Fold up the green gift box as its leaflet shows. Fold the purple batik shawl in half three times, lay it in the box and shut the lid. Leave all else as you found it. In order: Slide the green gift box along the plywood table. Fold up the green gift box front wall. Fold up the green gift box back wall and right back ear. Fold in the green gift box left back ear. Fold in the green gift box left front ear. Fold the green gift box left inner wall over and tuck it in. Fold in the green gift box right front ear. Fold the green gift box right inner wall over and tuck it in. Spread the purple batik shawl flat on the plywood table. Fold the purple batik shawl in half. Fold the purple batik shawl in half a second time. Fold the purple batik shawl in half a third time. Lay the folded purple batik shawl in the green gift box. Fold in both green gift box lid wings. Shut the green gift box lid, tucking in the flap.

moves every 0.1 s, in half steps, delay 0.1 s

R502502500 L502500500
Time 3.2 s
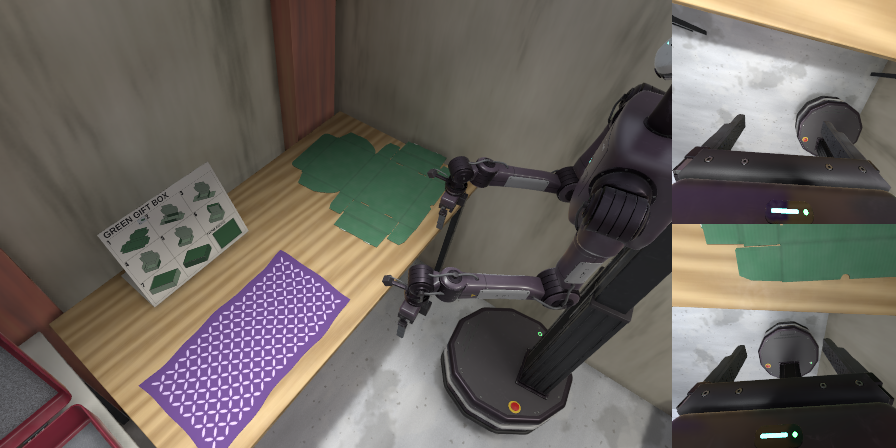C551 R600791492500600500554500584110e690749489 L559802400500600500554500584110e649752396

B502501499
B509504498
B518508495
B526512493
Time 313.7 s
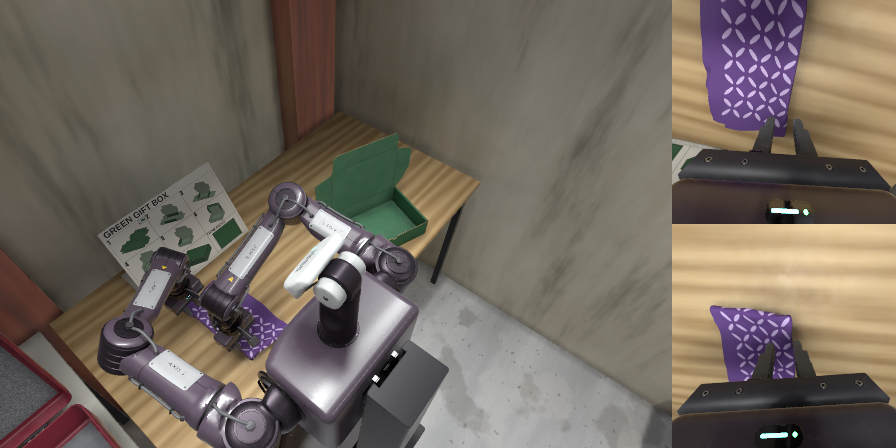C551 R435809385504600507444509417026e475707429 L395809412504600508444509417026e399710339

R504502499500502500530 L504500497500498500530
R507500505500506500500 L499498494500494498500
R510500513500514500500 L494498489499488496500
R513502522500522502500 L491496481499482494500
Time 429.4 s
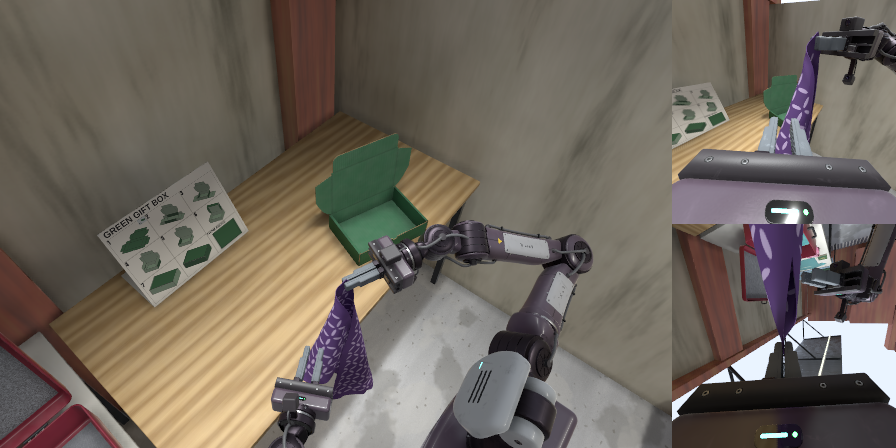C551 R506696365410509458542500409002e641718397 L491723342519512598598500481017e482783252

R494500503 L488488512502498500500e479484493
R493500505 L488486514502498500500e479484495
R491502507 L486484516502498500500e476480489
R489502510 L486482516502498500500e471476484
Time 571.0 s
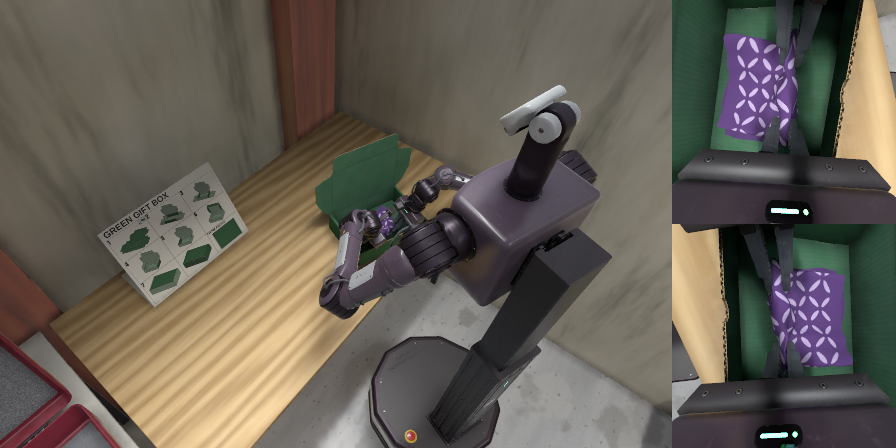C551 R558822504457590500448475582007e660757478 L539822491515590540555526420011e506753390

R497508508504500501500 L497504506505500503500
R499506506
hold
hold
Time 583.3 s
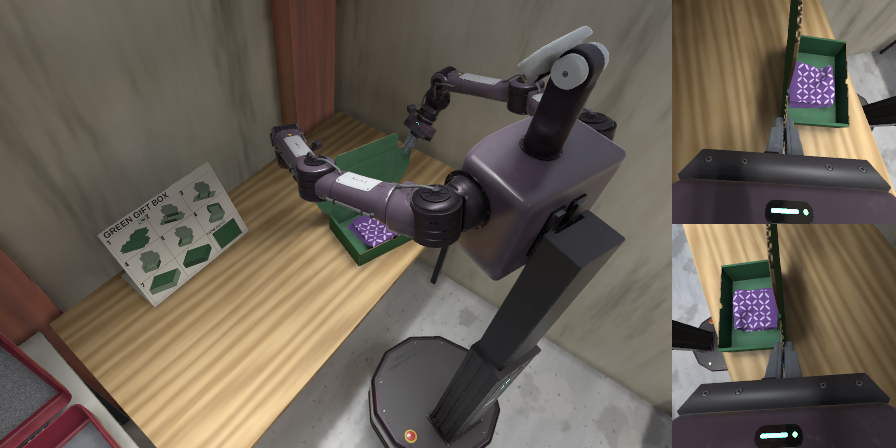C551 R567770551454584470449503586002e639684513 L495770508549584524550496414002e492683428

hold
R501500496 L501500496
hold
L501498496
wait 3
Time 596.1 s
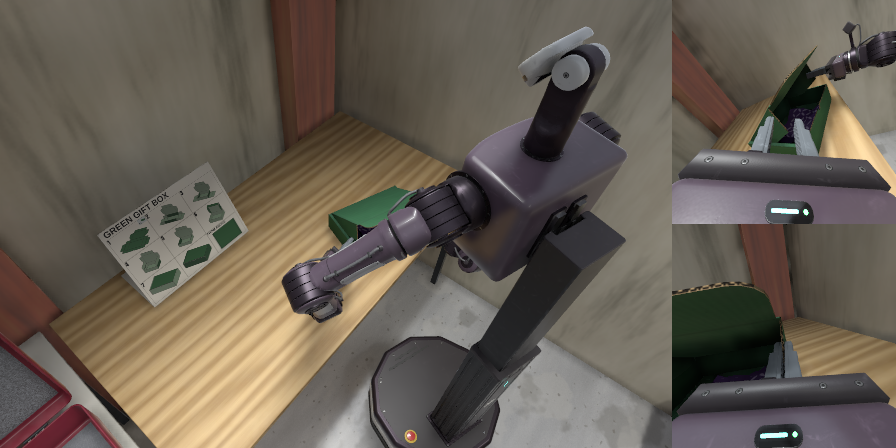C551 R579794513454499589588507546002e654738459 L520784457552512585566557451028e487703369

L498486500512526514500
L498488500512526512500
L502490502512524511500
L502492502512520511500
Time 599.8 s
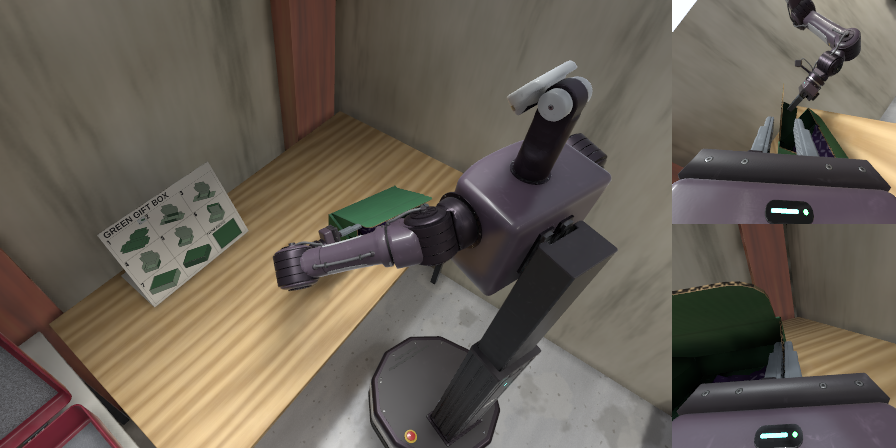C551 R579794513454499589588507546002e666750465 L525777464586500551528584454028e480709383

Re517530510 Le490508487
Re516528510 L502502498e490508489
Re513526508 Le492508489
Re511522505 Le494508489
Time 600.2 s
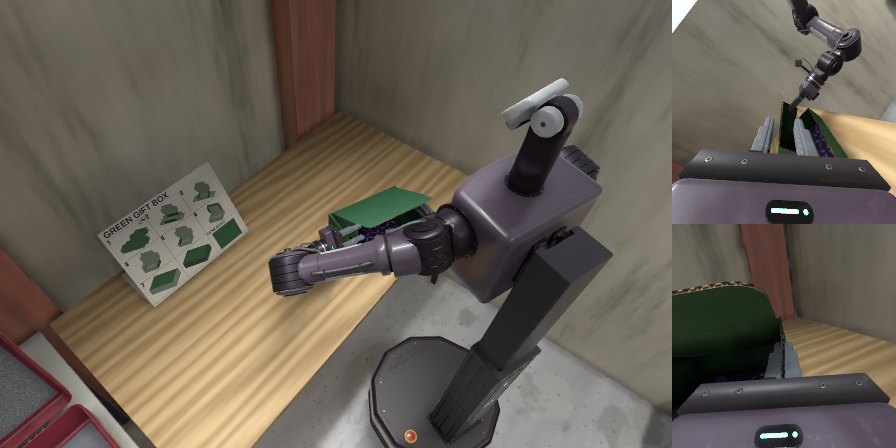C551 R579794513453499589588507546002e670756467 L525777464586500551528584454028e478710380

Re508518503 L502502500e497506492
Re506514503 Le497506494
hold
R502502498
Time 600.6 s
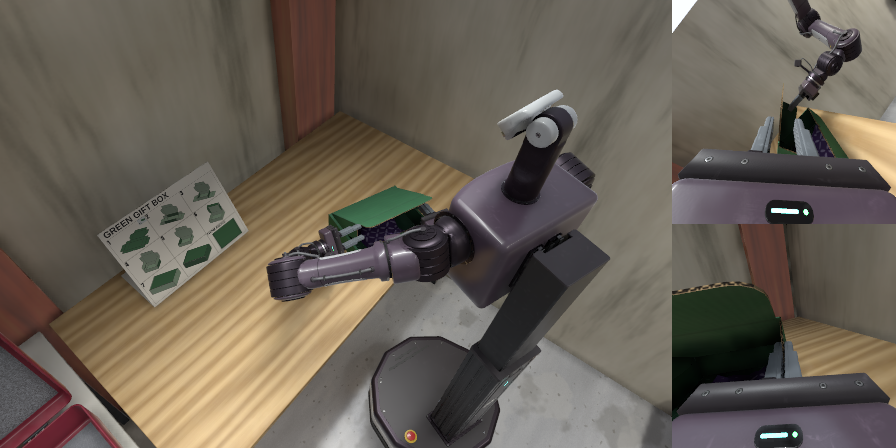C551 R579794513453499589588507546002e673760469 L525777464586500551528584454028e477712378

hold
hold
hold
L506502503500500502495
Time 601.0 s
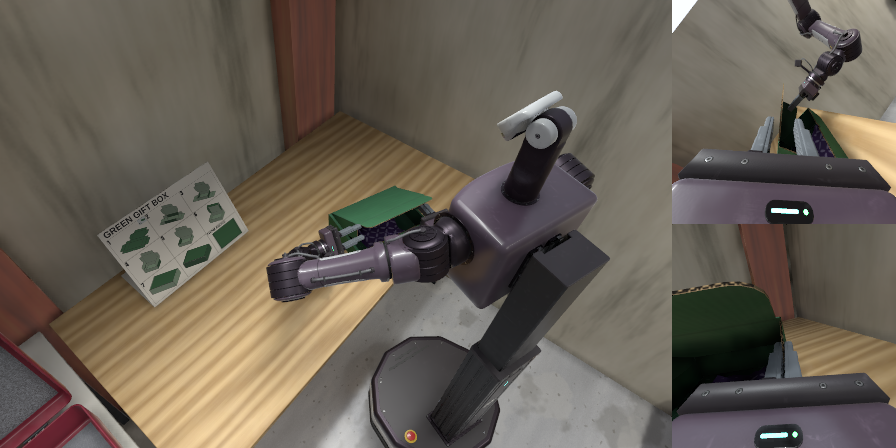C551 R579794513454499589588507546002e673761468 L525777464586500551528584454028e477712378

L513500506
L517500510500502500500
L518500514500502500495
L518500514
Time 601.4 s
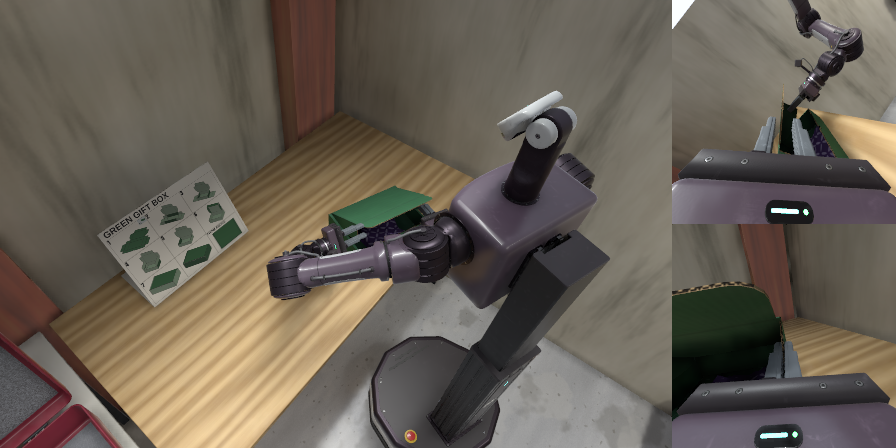C551 R579794513454499589588507546002e673761468 L528777467587500550527584453019e477712380

L520500513
L518500512
L513500508
hold
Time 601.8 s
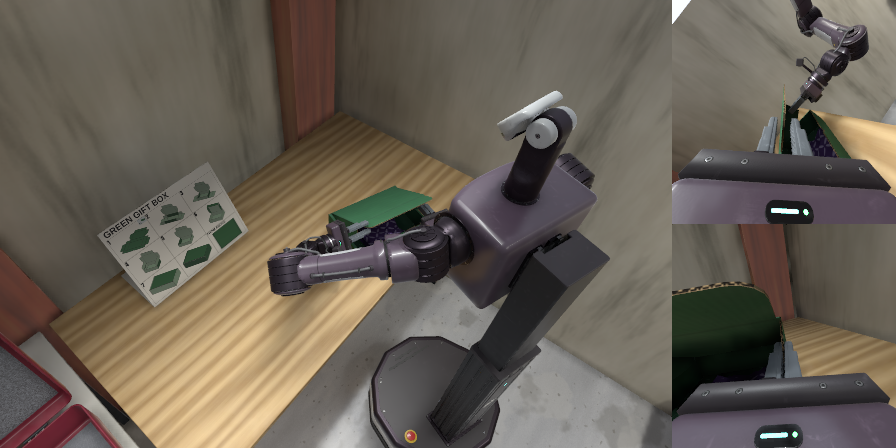C551 R579794513454499589588507546002e673761468 L531776470587500550527584454019e477712382

L504500499
hold
hold
L500502498500502500481
hold
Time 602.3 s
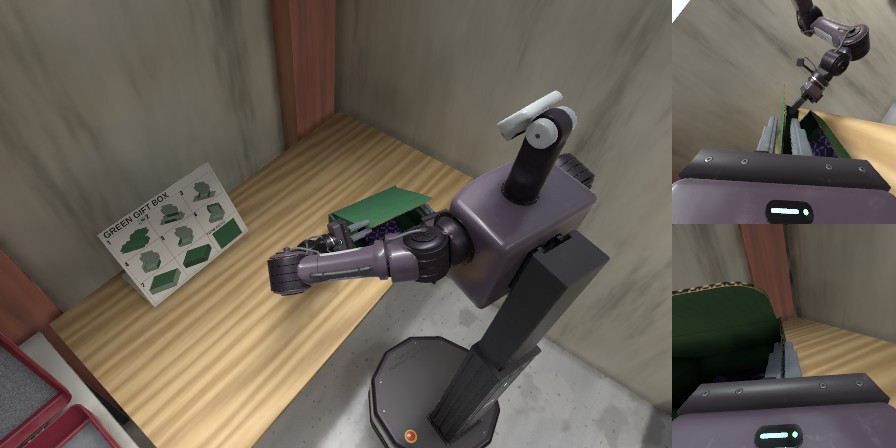C551 R579794513454499589588507546002e672761468 L531776470587500550527584453019e477712382

hold
hold
hold
hold
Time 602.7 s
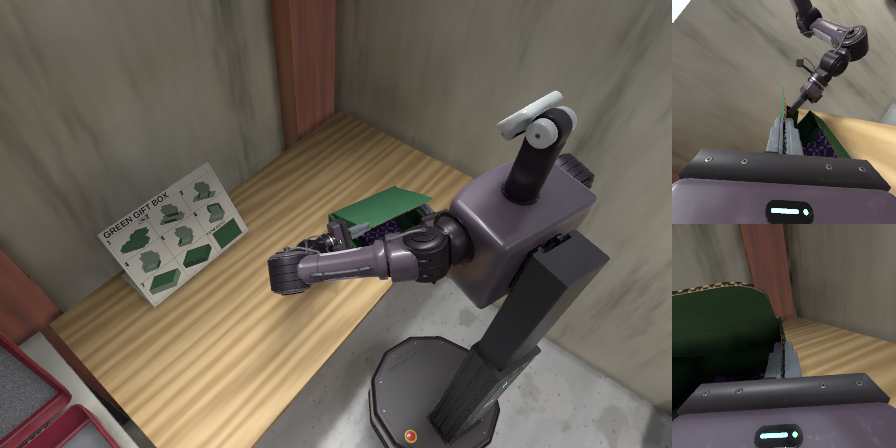C551 R579794513454499589588507546002e673761468 L531776470587500549526584453002e477712383

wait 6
R502502500500500502524
hold
hold
hold
hold
hold
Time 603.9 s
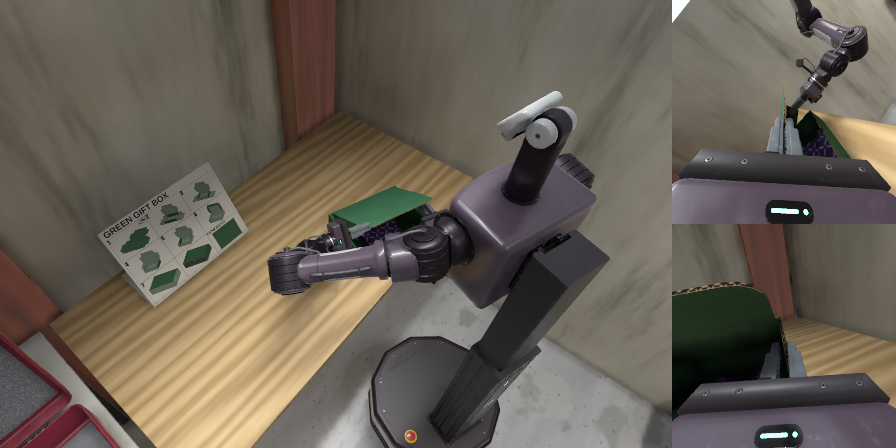C551 R579794513454499589588508546025e672761468 L531776470587500549526584453002e477712383

hold
hold
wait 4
R508500483499498496500e517502492
R516500470497496494500e531500479
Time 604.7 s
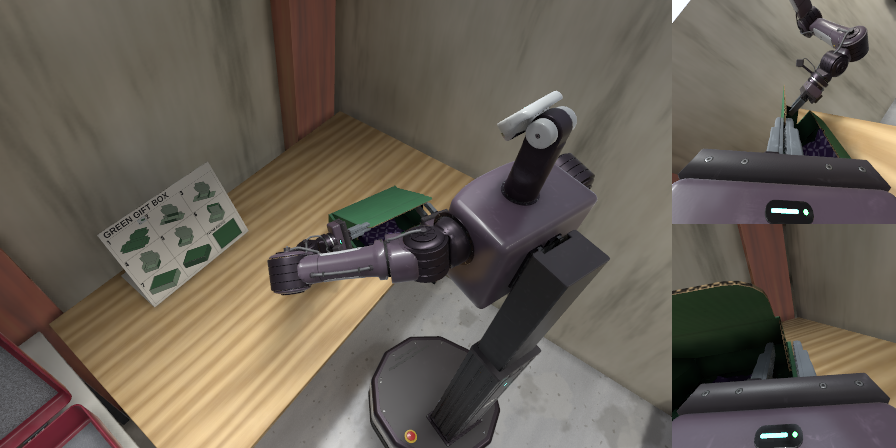C551 R579794513453499588588507547026e672761468 L531776470587500549526584453002e477712383

R522498467497496496500e535496475
R520498471497494496500e533490477
R519498477497492494500e532486496
R522498483497492494500e530478514
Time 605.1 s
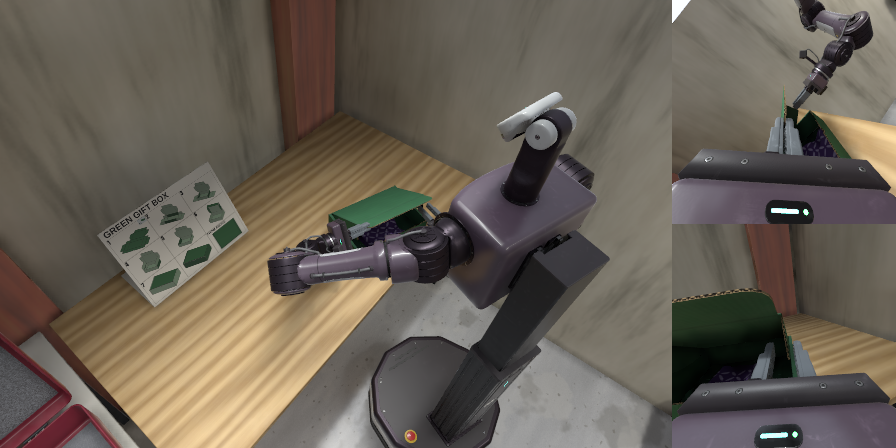C551 R583794506450503586586505550026e680760464 L531776470587500549526584453002e477713382

R523498491495488491500e534468526
R526498496494486489500
R529496504494484487500
R529494508494482487500
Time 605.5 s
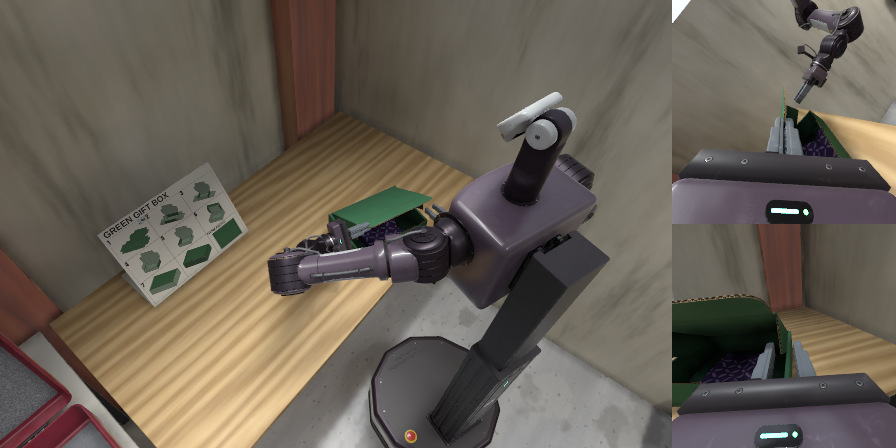C551 R588793504442511581582501558026e688753468 L531776470587500549526584453002e477713383

R528492512494482487500
R524494515494482485500
R516492516492482483500
R512490516489484481500
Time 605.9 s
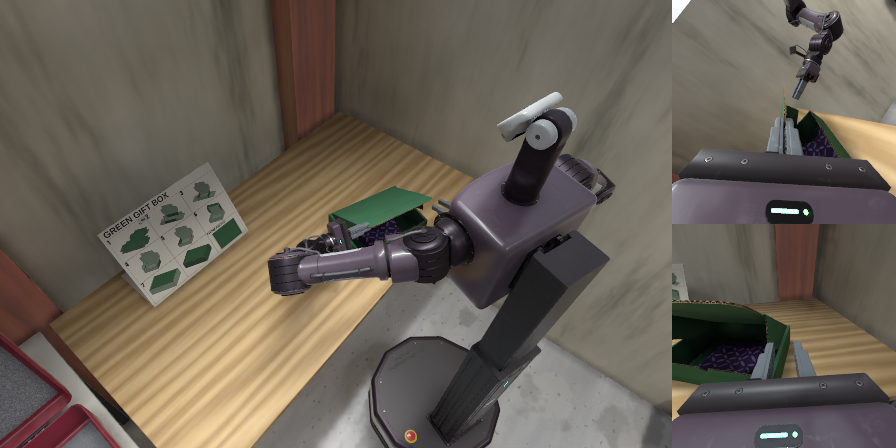C551 R594791508434522572573495569026e698739476 L531776470587500549526584453002e477713383

R505488520489484479500
R499488522489484477500
R495488525489486477500
R491486525489486477500
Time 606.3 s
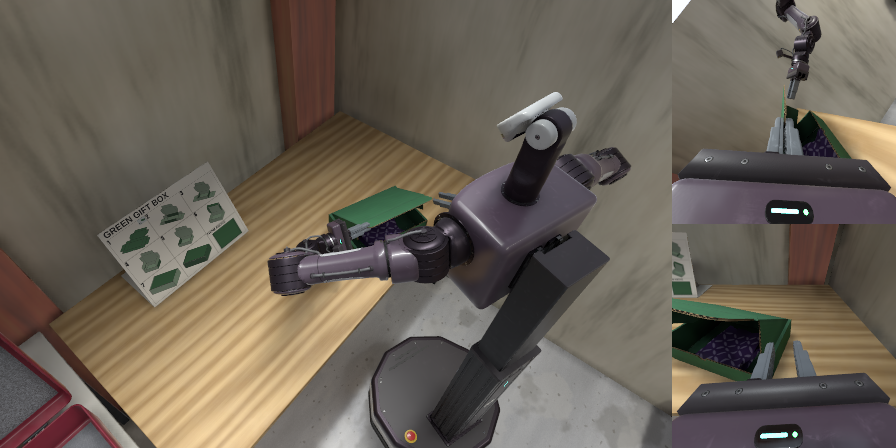C551 R594788513431539561563490577026e704723482 L531776470587500549526584453002e477713383

R487486526489484475500
R483486525487484476500
R483488521487484476500
R482490515487484476500
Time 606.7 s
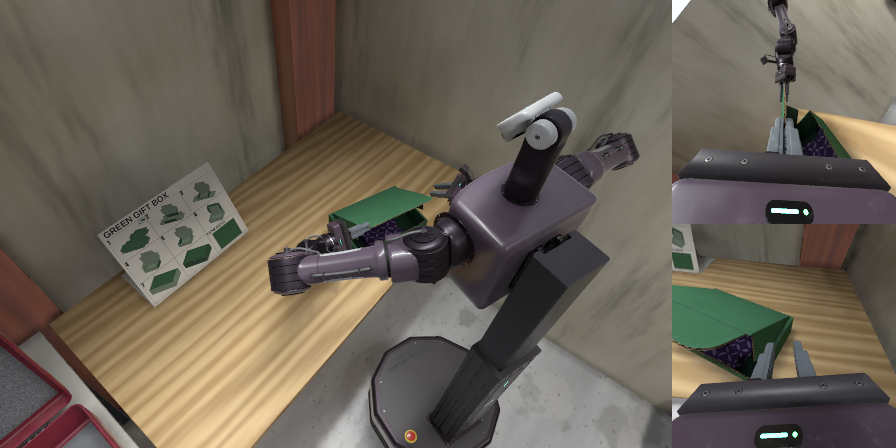C551 R590784519434558548550486586026e706710486 L531776470587500549526584453002e477713383

R477492511487486476500
R475494510489490475500
R473494506489490475500
R470492502489490477500
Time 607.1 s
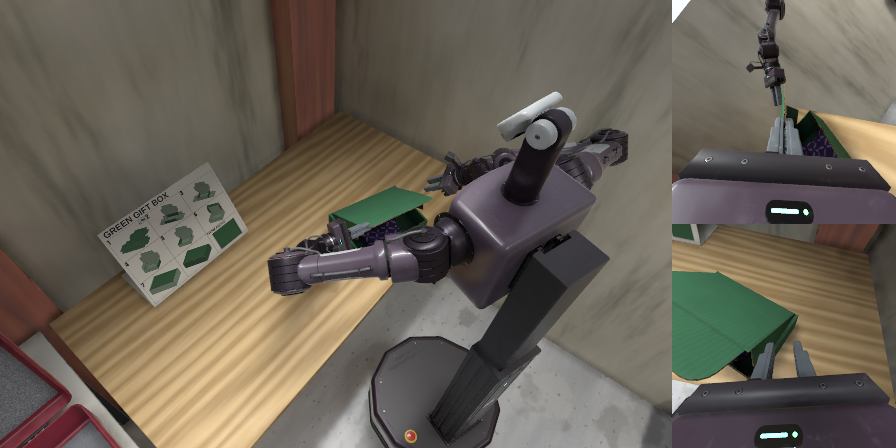C551 R585782522441571538541486590026e702712490 L531776470587500549526584453002e477713383

R468492500489492477500
R466496501487492476500
R466496501487490476500
R465496499489490477500
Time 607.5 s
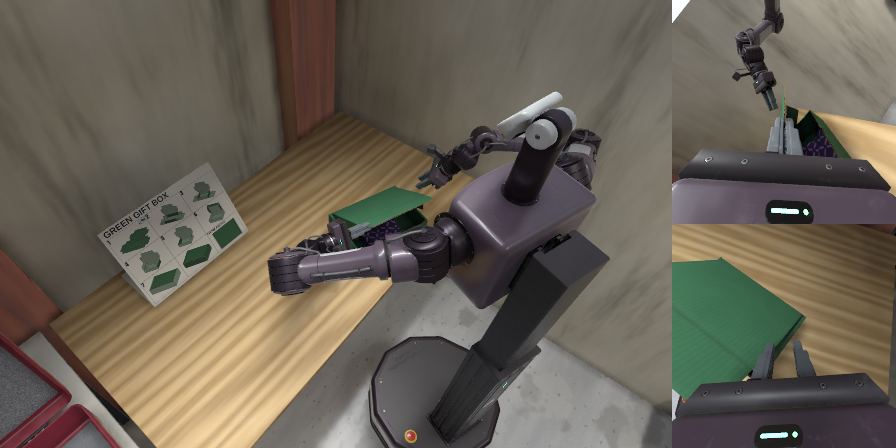C551 R577780523453585526531489594026e684722502 L531776470587500549526584453002e477712382

R465500497491492477500e411504545
R465502497491492479500e415492540
R465502495492494483500e422484533
R465506493492496487500e429480526
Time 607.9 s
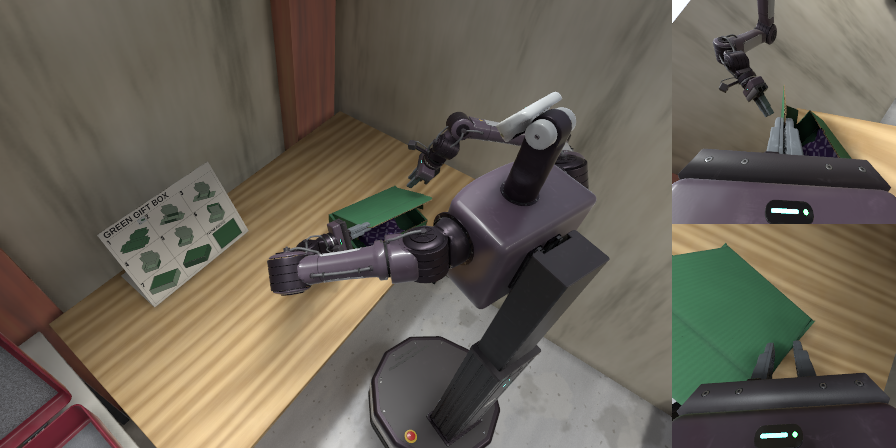C551 R569780522464592518525491596026e669722508 L531776470587500549526584453002e477712382

R462508491494496487500e430480522
R460510489494494489500e432476518
R462512489494494489500e437474515
R466514491495496491500e439474510
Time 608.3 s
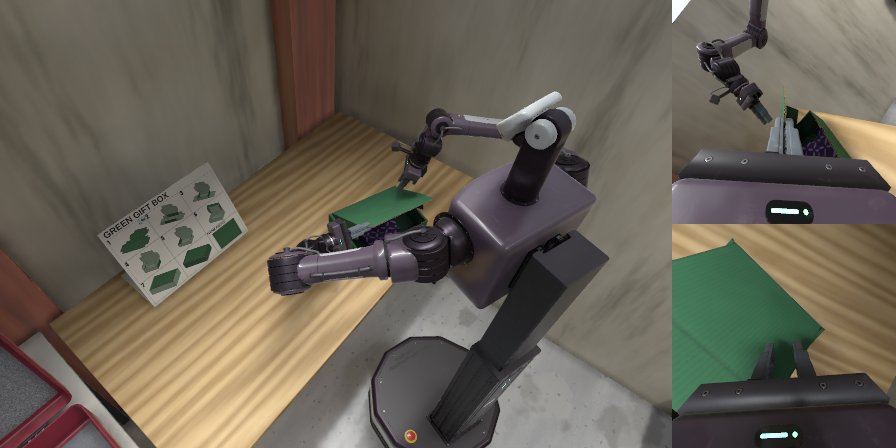C551 R561782520473595512520493598026e654717513 L531776470587500549526584453002e477712382

R469514494497496490500e447474507
R473516496497496490500e446476503
R477522497497498494500e460480502
R482528499e470486500
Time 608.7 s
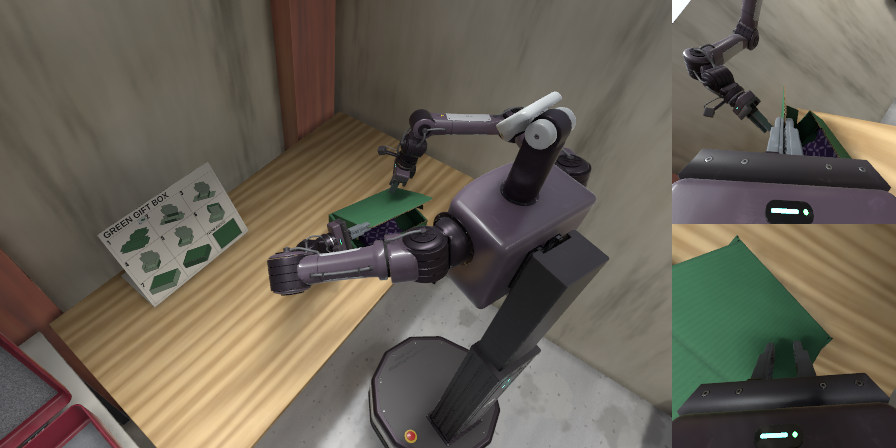C551 R554785519480598508517495598026e641711515 L531776470587500549526584453002e477712382

R486534500e482500499
R488536502
R494524501
hold
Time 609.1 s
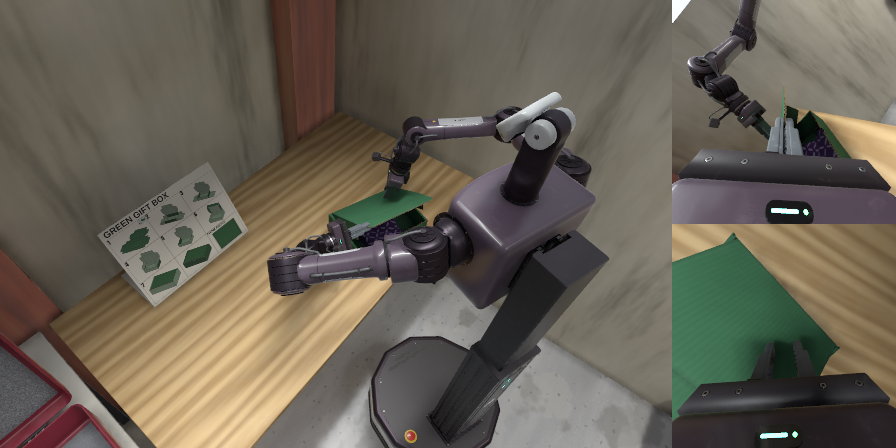C551 R550792520480598508517495598026e637711514 L531776470587500549526584453002e477713382

hold
hold
R502504498 L504504497509498505500
R502506498 L503508495517498510500e501506496
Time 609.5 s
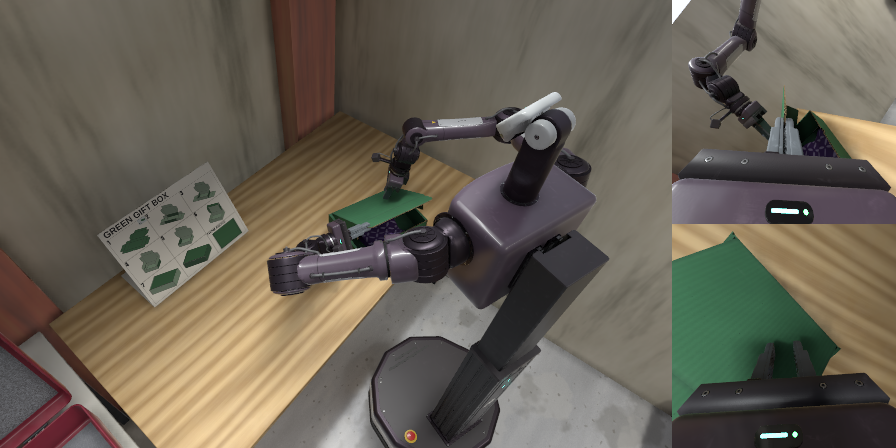C551 R550792520480598508517495598026e636711514 L531776470587500549526585454002e477713382

R502506500 L505512495522500511500e502510498
R502506500 L503512494522500513500
L503512495524500515500
R502504498 L503512495526500515500
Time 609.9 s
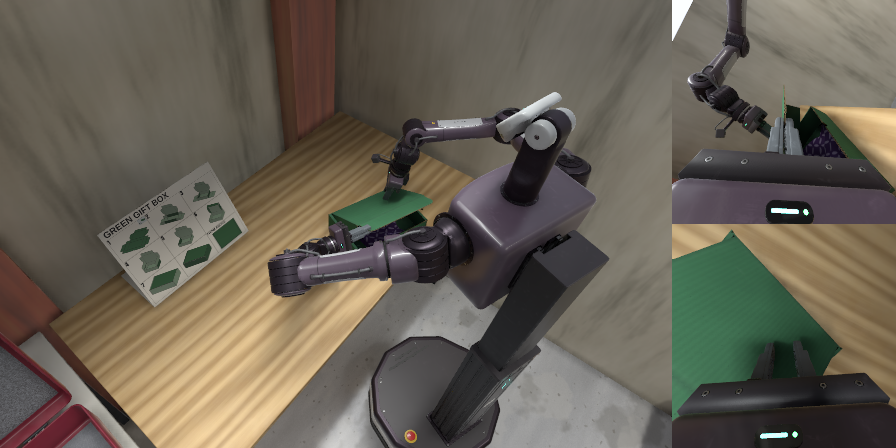C551 R550793520480598508517495598026e636712514 L532779469587500549518593468002e477714382

R502504498 L503514495528500514500
R502504498 L503514495530500516500e504514501
L504514497533500518500
R502502498 L504514497533500518500
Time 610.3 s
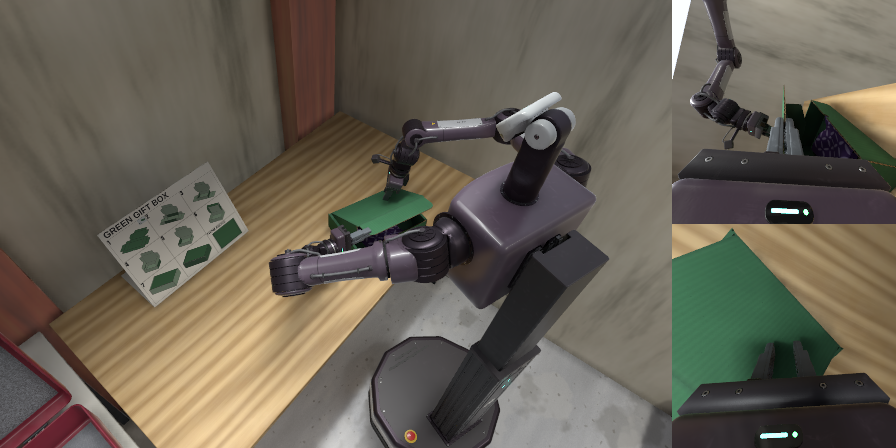C551 R550794519480598508517495598026e636712514 L532782468587500549507599487002e478715383

R504504497 L504514497533500518500
L504516497533500518500
R504504497 L504516499533500518500
R502504498 L502516500535500517500
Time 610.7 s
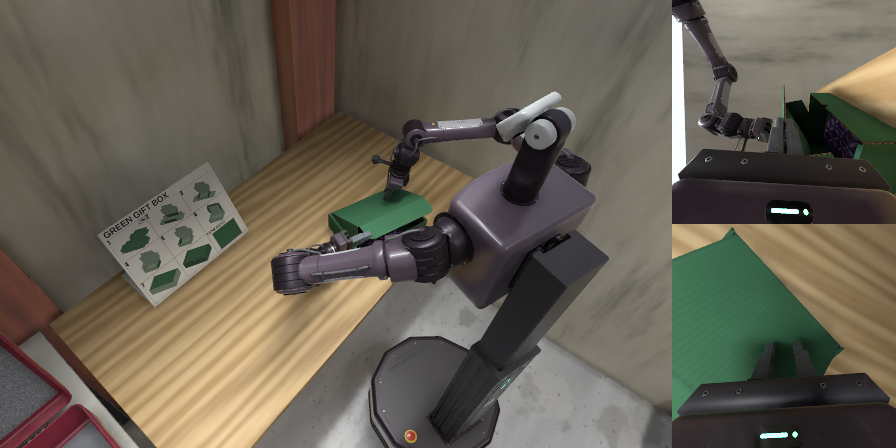C551 R550794519480598508517495598026e637712514 L532785468587500549493599511002e478717385

R502506498 L502518500535500517500
L502518502533500518500
R504504497 L502516502533500518500
R504504497 L500516502533500518500
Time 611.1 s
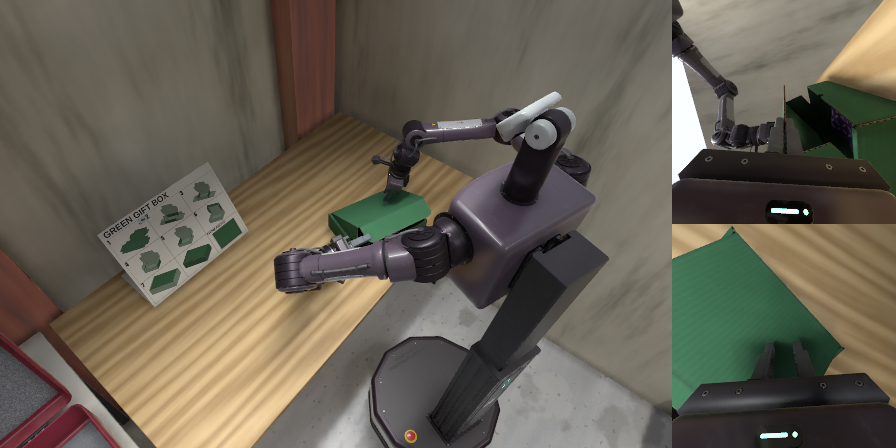C551 R550794519480598508517495598026e637712514 L532789468587500549480592534002e479720388

R504506497 L500516502533500518500
L501514504533500518500
R502506498 L501514504530500516500
R502506498 L501514504529500516500
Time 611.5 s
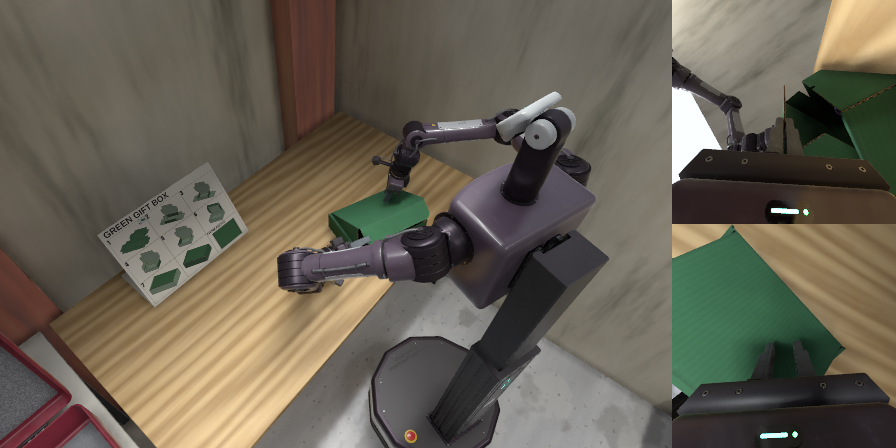C551 R551795519480598508517495598026e637713514 L532792469587500549469578554002e481723391

R502506498 L501512504529500516500
R504506497 L501512504528500514500
R504506497 L501512504526500515500
L499510504526500513500
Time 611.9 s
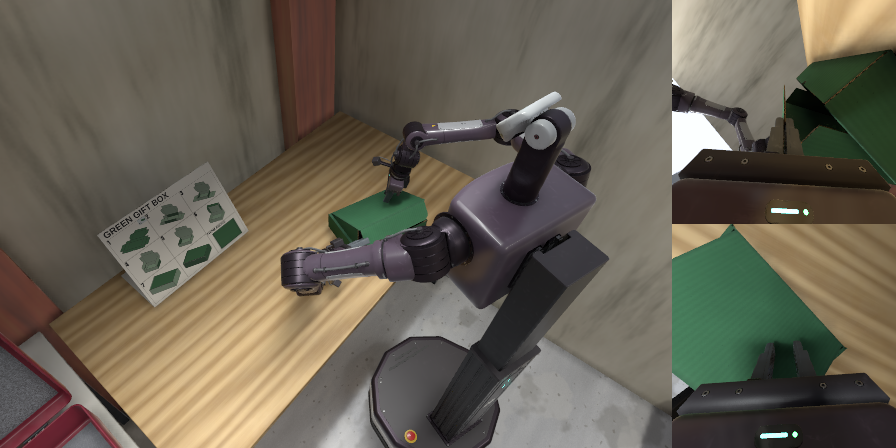C551 R551796518480598508517495598026e637713514 L531795470587500550461562568002e482726393

R502506498 L501508504524500513500
R502506498 L501508504522500511500
R502506498 L500508502522502511500
R502506498 L500506502519502509500
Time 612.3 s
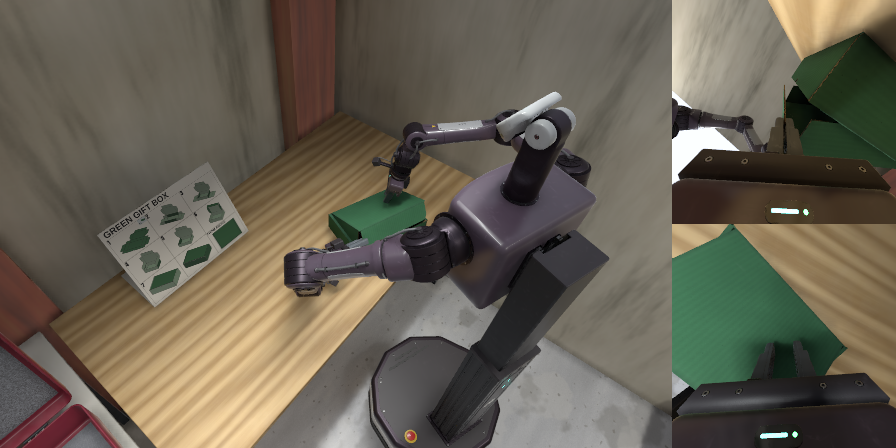C551 R551796518480598508517495598026e637713514 L531797471587500550456546577002e484729395

L500504500511500507500
L502502500
hold
hold
hold
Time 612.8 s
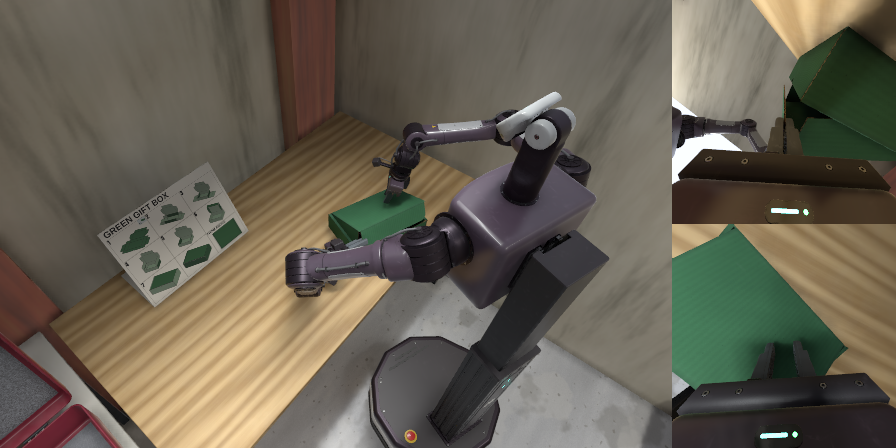C551 R551796518480598508517495598026e637713514 L530798471587500550454540579002e484730396

R502504498 L502502500506502503500
R504506497 L502506500511502507500
R504508497 L502508500515502508500
L502508500515500508500
R504508497 L500508502515500508500
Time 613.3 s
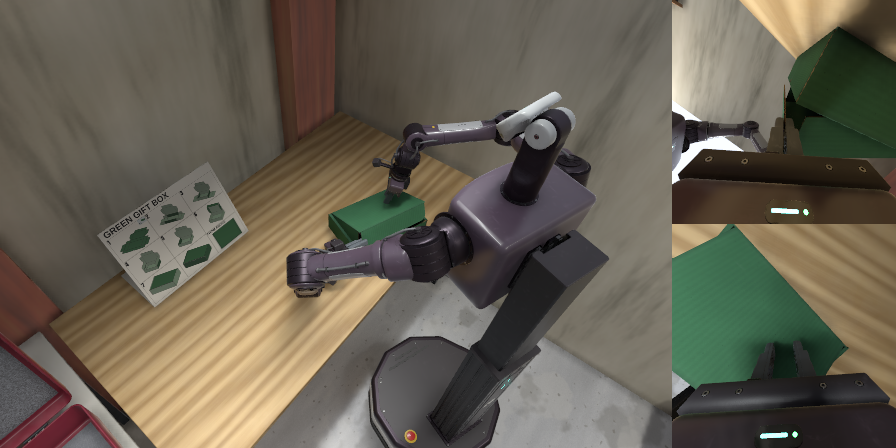C551 R551797518480598508517495598026e637713514 L530799471587500550453533582002e485731396

R503508495 L500510502517502510500
R503508495 L502510500517502510500
R502508498 L502510500515500508500
R502508498 L502510500513500506500
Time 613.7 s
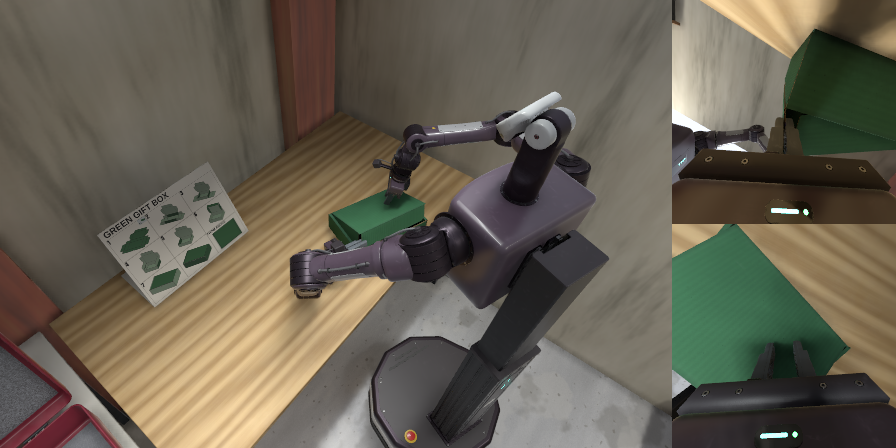C551 R551798518480598508517495598026e637714514 L530801472587500550451521585002e487734397

R502506498 L502506500511502507500
hold
L502502500
hold
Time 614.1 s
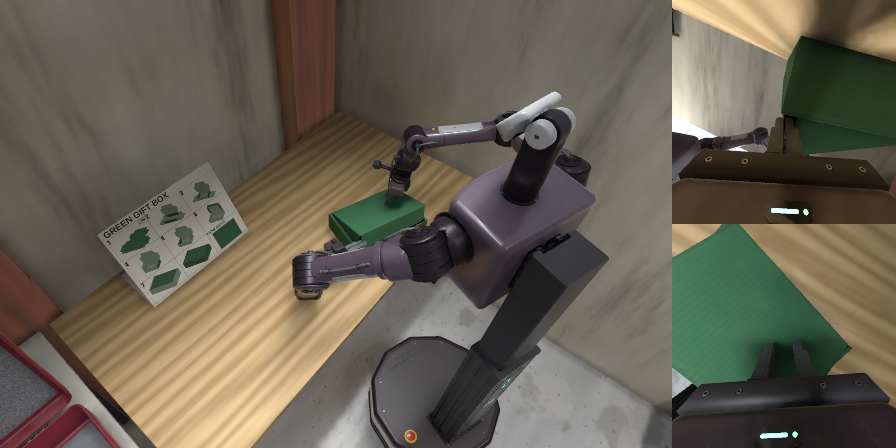C551 R552798517480598508517495598026e637714514 L530802472587500550451514586002e488736398

hold
R502504498 L502502498505500503500
R502506498 L502504498506500503500
R502506498 L502506498506500503500
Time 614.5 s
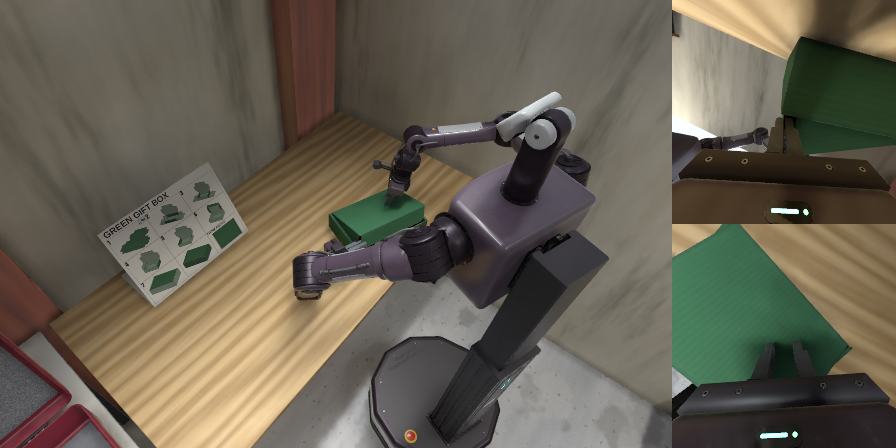C551 R552798517480598508517495598026e637714514 L530802472587500550451513586002e488736397

R502506498 L502506498506502503500
R502506498 L502506498506502503500
R502506498 L504506497
R502508498 L504506497504500501500
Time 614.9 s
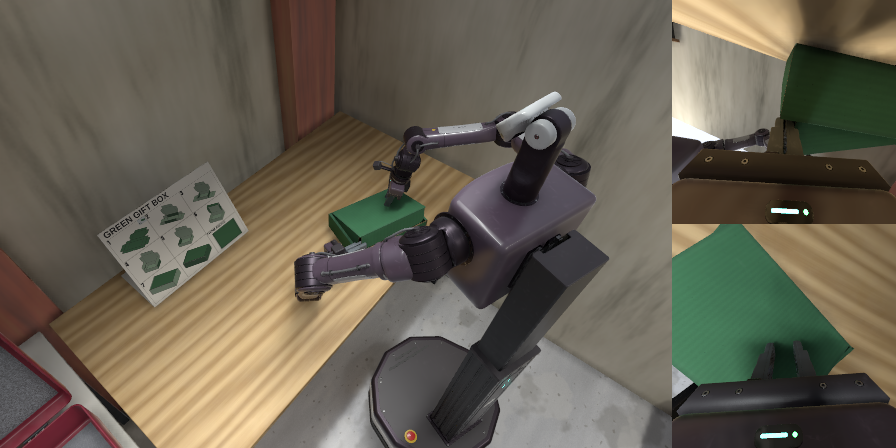C551 R552799517480598508517495598026e638715513 L530804472587500550450509586002e490738398

L504506497
R502506498 L504506497
R502506498 L504504497
R502506498 L504504497
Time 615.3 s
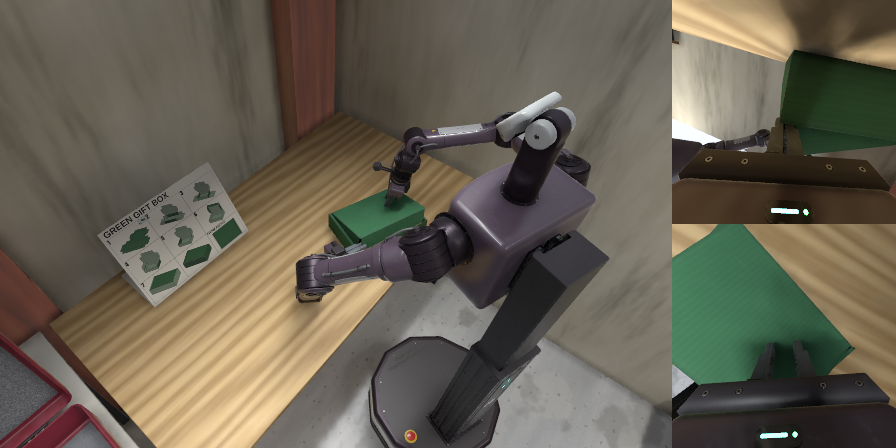C551 R552800517480598508517495598026e638715513 L530805472587500550450509586002e490739397

L504504497
L504502497500502500500
hold
hold
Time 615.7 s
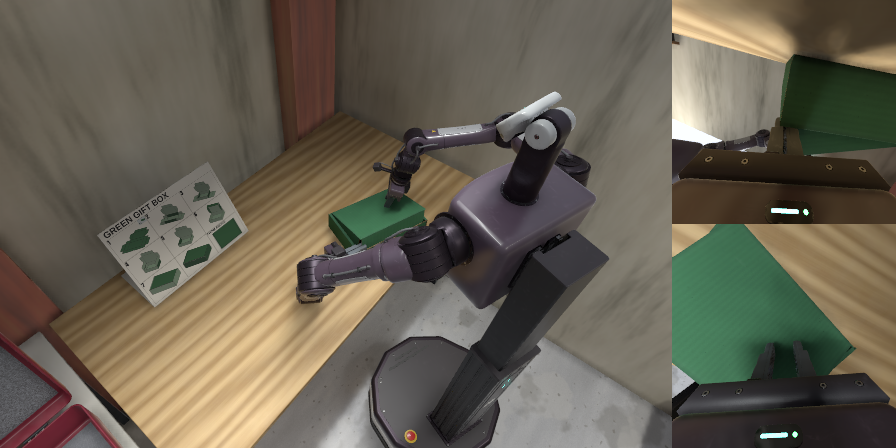C551 R552800517480598508517495598026e638715513 L530806472587500550450509586002e491740397

L504500497502500502511
L505500495
L505498493
L505498493
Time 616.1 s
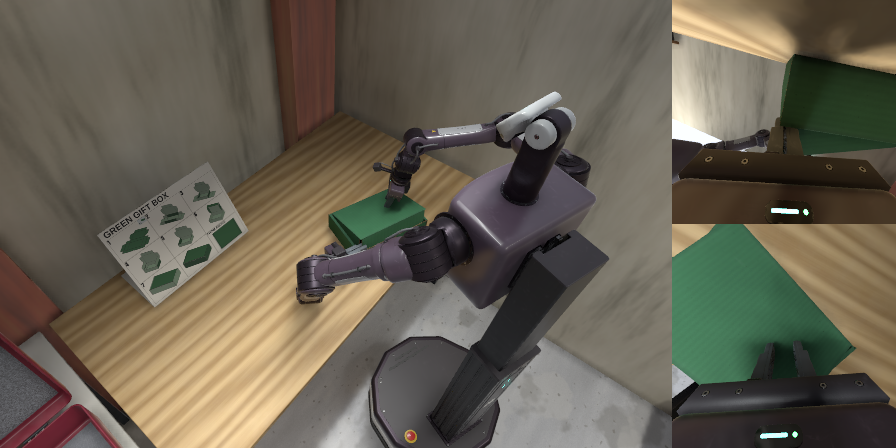C551 R552800517480598508517495598026e638715513 L530806471586500550450509586002e491740397

hold
hold
hold
L497500496
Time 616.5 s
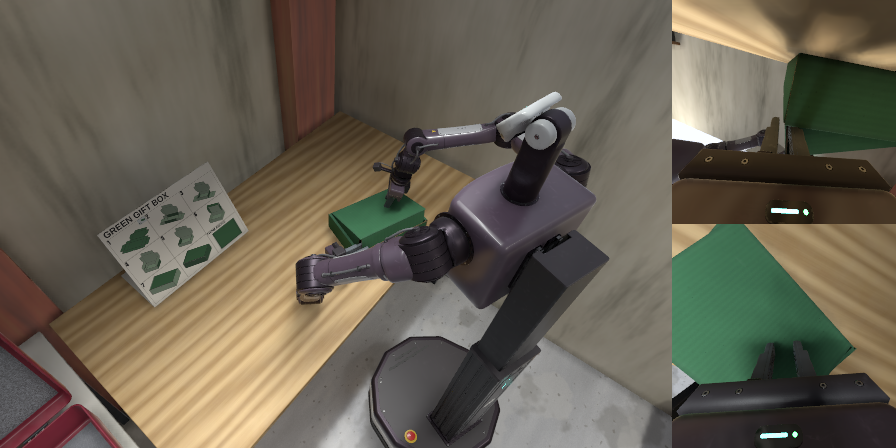C551 R552800517480598508517495598026e638715513 L531805471587500550450508586013e490739397

L491500493
L484500488
R502504500 L480498485
L475492479
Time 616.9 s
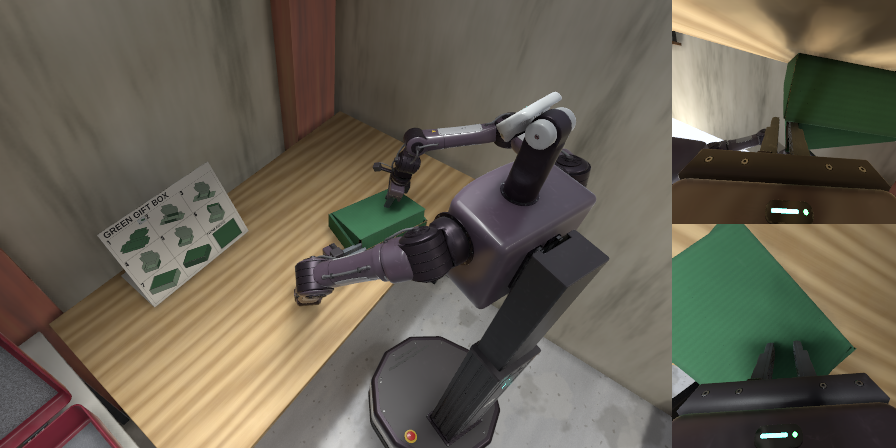C551 R552800517480598508517495598026e637715513 L528805469587500550450508586013e490739396

L468488476
L468482472
L469478468
L474470469
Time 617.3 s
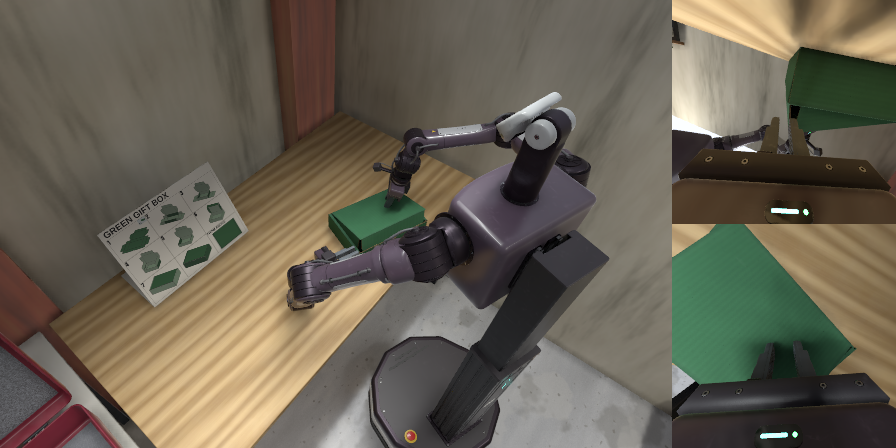C551 R552800516480598508517496598026e638715513 L521802463587500550450508586013e488737391

L476466473
L483470476
L489478481
L497488490
